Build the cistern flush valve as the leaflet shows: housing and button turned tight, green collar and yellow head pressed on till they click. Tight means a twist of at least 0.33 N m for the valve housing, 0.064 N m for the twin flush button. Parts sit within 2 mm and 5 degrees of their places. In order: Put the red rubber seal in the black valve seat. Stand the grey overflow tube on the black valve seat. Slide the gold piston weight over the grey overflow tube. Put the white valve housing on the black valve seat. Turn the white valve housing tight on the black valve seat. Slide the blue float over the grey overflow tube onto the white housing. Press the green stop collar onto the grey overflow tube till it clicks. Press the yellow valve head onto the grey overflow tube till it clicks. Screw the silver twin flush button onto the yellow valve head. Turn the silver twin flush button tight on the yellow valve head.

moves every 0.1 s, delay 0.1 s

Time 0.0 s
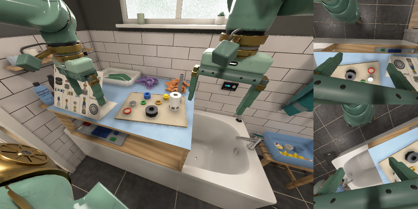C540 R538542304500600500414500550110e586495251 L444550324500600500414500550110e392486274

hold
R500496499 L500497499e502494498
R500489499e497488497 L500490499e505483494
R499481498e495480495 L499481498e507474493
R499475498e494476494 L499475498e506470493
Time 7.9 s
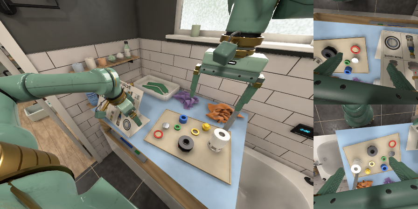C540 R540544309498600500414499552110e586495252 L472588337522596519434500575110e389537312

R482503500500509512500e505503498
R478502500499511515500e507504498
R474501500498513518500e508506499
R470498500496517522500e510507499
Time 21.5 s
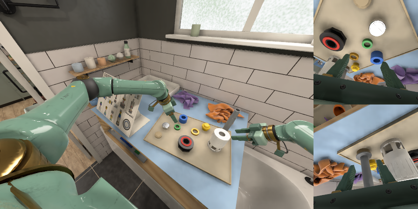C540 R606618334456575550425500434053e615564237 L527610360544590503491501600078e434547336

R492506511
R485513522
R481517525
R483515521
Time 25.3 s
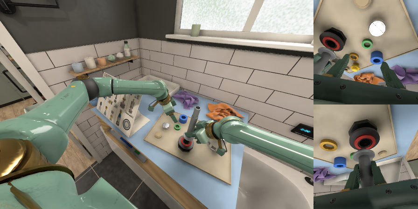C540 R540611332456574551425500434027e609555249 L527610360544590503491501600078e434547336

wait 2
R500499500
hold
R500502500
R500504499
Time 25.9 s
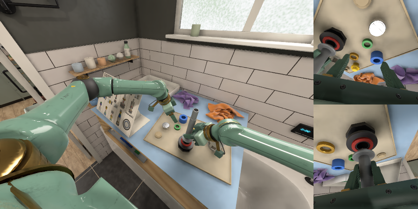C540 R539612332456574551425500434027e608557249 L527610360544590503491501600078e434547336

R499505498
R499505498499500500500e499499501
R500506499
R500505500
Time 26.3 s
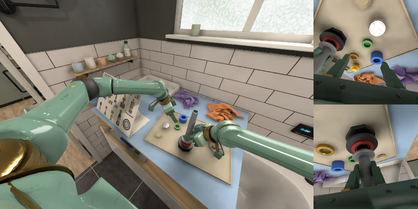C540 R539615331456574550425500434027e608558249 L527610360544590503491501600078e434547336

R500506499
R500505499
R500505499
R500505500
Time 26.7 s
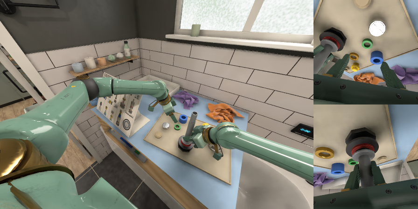C540 R539617331456575550425500434027e608559249 L527610360544590503491501600078e434547336

R500505500
R499503499
R499501499
hold
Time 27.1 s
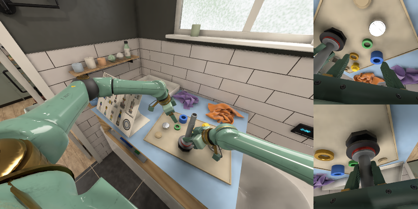C540 R539619331456575550425500434027e607560249 L527610360544590503491501600078e434547336

hold
R500500499500500500521
hold
hold
hold
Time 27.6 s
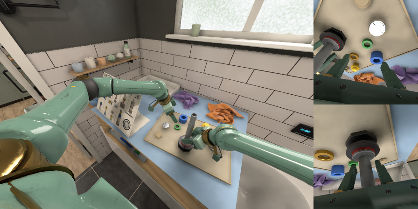C540 R539619331456574550425500434048e607560249 L527610360544590503491501600078e434547336

hold
hold
R509493490 L511504497501505498500
R518485480 L524509495502510495500
R528477473501499500500 L532511494502513494500
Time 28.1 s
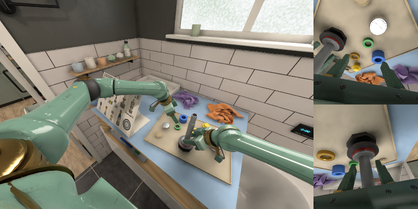C540 R542618328456575550425500434048e609560247 L530611359546589501496501600078e436548336

R532471471501499501500 L534510494501514493500
R533466473501499502500 L534510493500515492500
R533464478502499502540 L533511493499515493500
R538471479502498502540 L532513493499515493500
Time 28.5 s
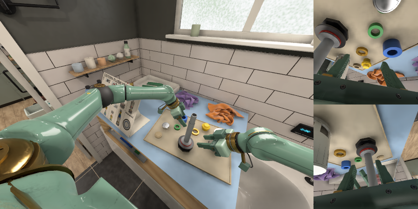C540 R555605317455573551425500433048e620553233 L544616356554584491517500598078e446556336

R544482477502498503540 L531515493499514493500
R548494476502498503522 L526518493499513493500
R549503474502499502500 L520519494499512494500
R548509475502499502500 L511513496499507496500
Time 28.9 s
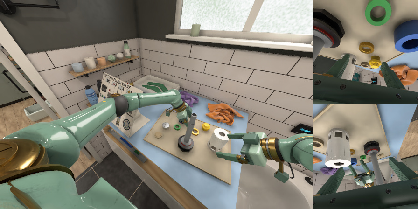C540 R573599307451570553427500432110e627549215 L556623353558578476538500593078e460565333

R547511476502498502500
R547512476502498502500
R546510476501499502500e501500471
R540507478501499502500 Le500496502
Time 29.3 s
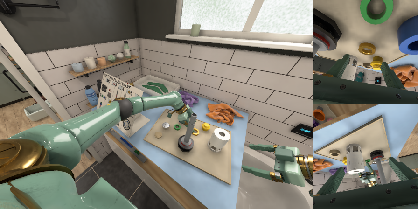C540 R593604297448567554428500430110e629552198 L558625352559576473541500591078e465568330

R532503483
R518501490501500501500
hold
L500500500
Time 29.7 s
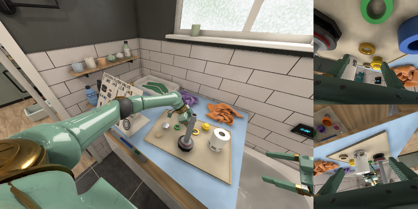C540 R605606291447565554428500430110e628552191 L558625352559577474541500591078e464567331

hold
L501501499
L505510497
L510519496
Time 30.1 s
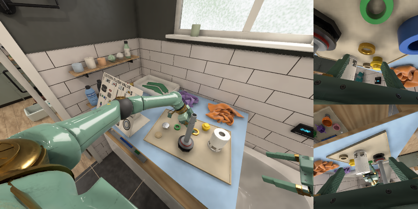C540 R605606291447565555428500430110e628552191 L559626352559577474541500591078e465567331

L511522495
L509519496
L506513497
L503506499
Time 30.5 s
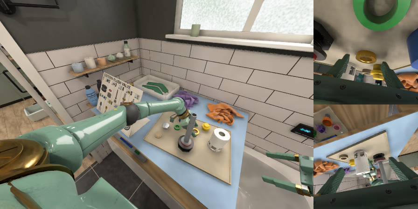C540 R605606291447565554428500430110e628552191 L563634350559577473542500591078e471571327

hold
L499501500
L499500500500500500460
L500500499500500500460
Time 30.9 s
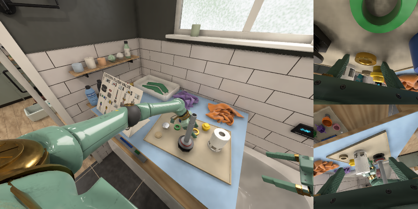C540 R605606291447565554428500430110e628552191 L563635350559577474541500591073e473572326

L500500499500500500460
L500500499500500500490
L500500500500500500490
L500500500500500500490
hold
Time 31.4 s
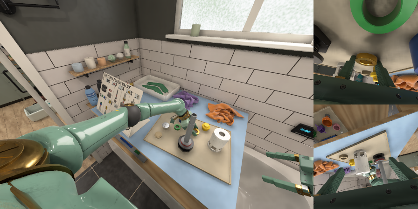C540 R605606291447565554428500430110e628552191 L563636350559577473541500591048e473572326

hold
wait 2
L500491499
L499480500500499500500
L496464502500494500500
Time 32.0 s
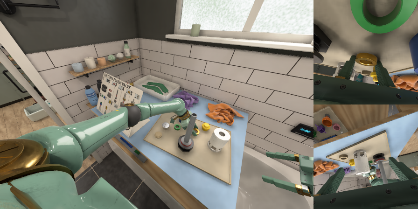C540 R605606291447565554428500430110e628552191 L563635350559577473541500591048e473572326

L493451503500489500500e468472520
L488445504500486500500e464465520
L485444505499485500500e466464516
L484444505499485500500e468463511
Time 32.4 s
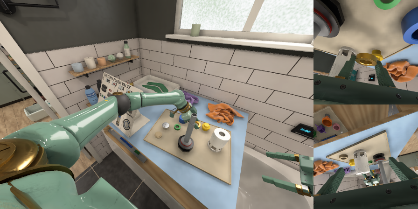C540 R605606291447565554428500430110e628552191 L561617352561577483528499596048e461561334

L483443504499485500500e471462508
L482444502499485500500e473462505
L482444499499484500500
L482446492500484500500
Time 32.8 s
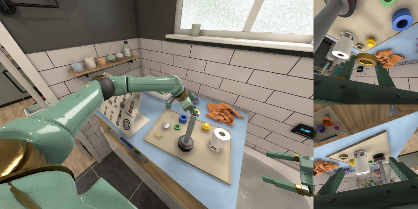C540 R605606291447565554428500430110e628552191 L553594354564577497505500600048e448545338

L483450484500484500500
L485457471500484500500
L487467460499485501500
L490480457499486501500
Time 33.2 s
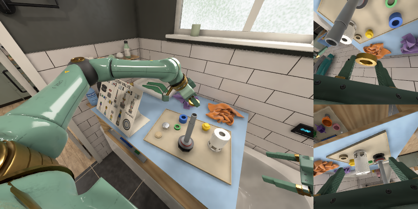C540 R605605291447565554428500430110e628552191 L546573347563576513481499598048e439530337

L492491460499488501500
L495503471500491500500
L497509484500494500500
L498507494
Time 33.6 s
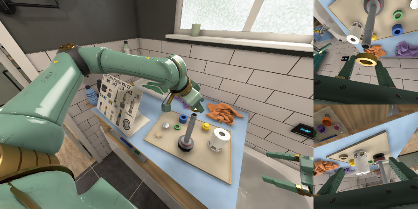C540 R605605291447565554428500430110e628552191 L542569332560577524463500593048e439522336

L499503499
L500500500500499500500
hold
hold
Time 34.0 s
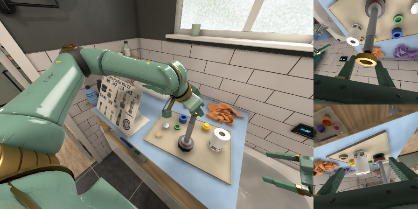C540 R605605291447565554428500430110e628552191 L542571331559577525461500592048e440523336

L499505499
L499510500
L499513500
L500514500
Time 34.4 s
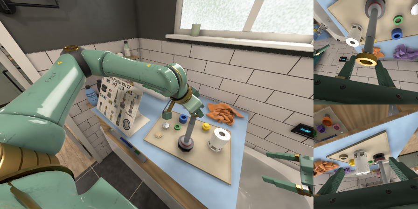C540 R605605291447565554428500430110e628552191 L542573331559577526460500592048e440524336

L500521500e501510502
L499527500
L499528500
L499528500
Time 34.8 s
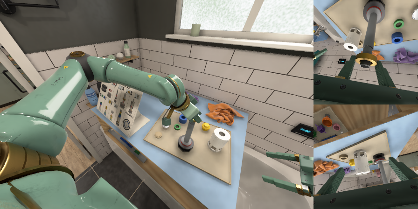C540 R605605291447565554428500430110e628552191 L542582331559577526460500592048e441529337

L499535500
L499544500
L499548500
L499549501
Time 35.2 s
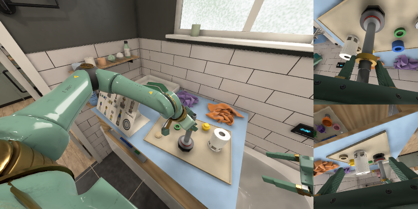C540 R605605291447565554428500430110e628552191 L542597331559577526461500592048e442539338

L499549501e503529498
L499546501
L498535500
L499521500
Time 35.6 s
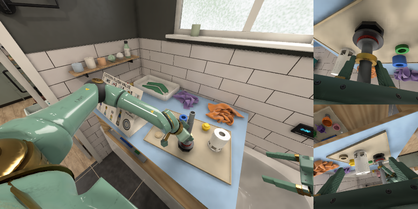C540 R605605291447565554428500430110e628552191 L542618331559577525461500592048e443552337

L499508500
L499502500
hold
hold
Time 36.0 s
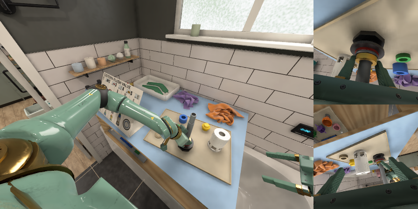C540 R605606291447565554428500430110e628552191 L542624331559577525461500592048e444556336

hold
hold
L499498501
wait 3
L500499499500499500522
hold
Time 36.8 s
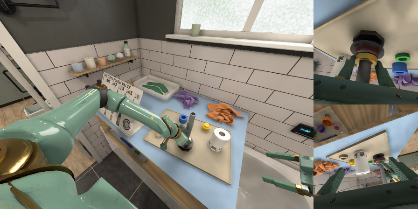C540 R605606291447565554428500430110e628552191 L542624332559577525461500592048e443556336

hold
hold
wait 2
L488492495
L477484490
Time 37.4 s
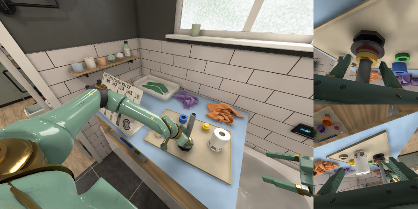C540 R605606291447565554428500430110e628552191 L542623332559577526460500592070e444556336

L472479485
L474480481499499500500
L483483474499498500500e491494499
L495484467500498500500e507497502
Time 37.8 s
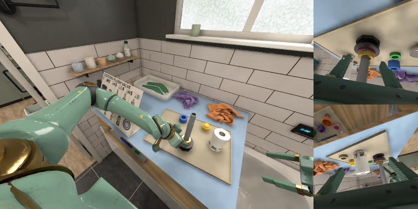C540 R605605291447565554428500430110e629552191 L532616326559577526460500591070e434553336

L510483466501498500500
L522479470500497500526
L532474478500496500500
L538470484500497500500
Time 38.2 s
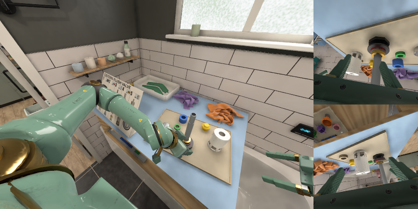C540 R605606291447565554428500430110e628552191 L534608313558576528456500590082e443552337

L542467489500497499500
L543466493500497499500e548473495
L543466498500496500500e543473493
L541467503500497500500e537477490
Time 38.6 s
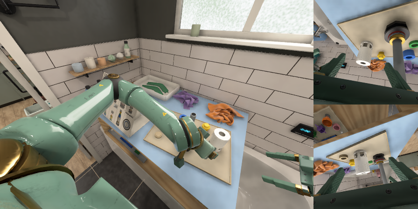C540 R605606291447565554428500430110e628552191 L551595308557576532452500587096e464544336

L535473510500497499500
L526480516
L518491521500498499500
L514502523501498499500
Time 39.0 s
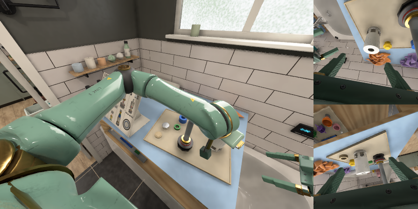C540 R604606291447565554428500430110e628552191 L566584311556576534448500585096e475537333

L515519524501498499500
L517532524501497499500
L516537519500497499500
L512533513500497499500
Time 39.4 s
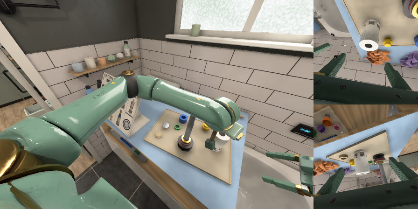C540 R605606291447565554428500430110e628552191 L574591321555575537444500583096e477543332

L506520506
hold
hold
L499500500
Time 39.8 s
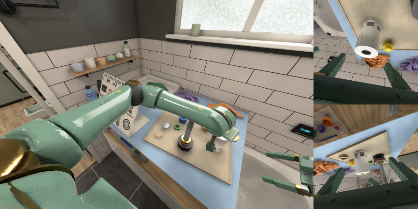C540 R605606291447565554428500430110e628552191 L577599325555575538442500582096e480549330

hold
L500500500
L503507502
L509520507501500500500
L513529509
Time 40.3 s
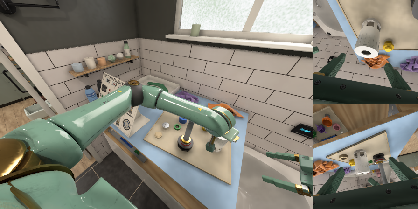C540 R605606291447565554428500430110e628552191 L577601325555575538442500582096e480550330

L513531509e510516492
L509524506
L505514504
L502506501
